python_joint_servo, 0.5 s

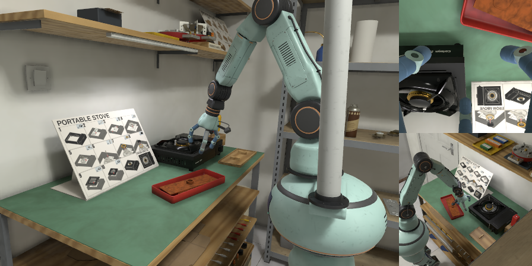R joints 18 19 125 21 16 -95, 441 -123 135, 29 -1 -96, 51 85 14, 93, tips 0 -54 147, 47 27 146, -47 27 146. Torso joints 314. Base. Camera -69 892 443, 45 -87 -22, -88 -46 4
arm.servo_j([0.310, 0.329, 2.182, 0.363, 0.285, -1.657])
arm.gripper.move(0.093)
arm.move_thumb(0.000, -0.054, 0.147)
arm.move_index(0.047, 0.027, 0.146)
arm.move_middle(-0.047, 0.027, 0.146)
torso.move(0.314)
base.move(0.000, 0.000, 0.000)

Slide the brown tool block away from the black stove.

arm.servo_j([0.311, 0.329, 2.182, 0.365, 0.285, -1.659])
arm.move_index(0.047, 0.027, 0.147)
arm.move_middle(-0.048, 0.028, 0.147)
base.move(0.000, -0.062, 0.001)
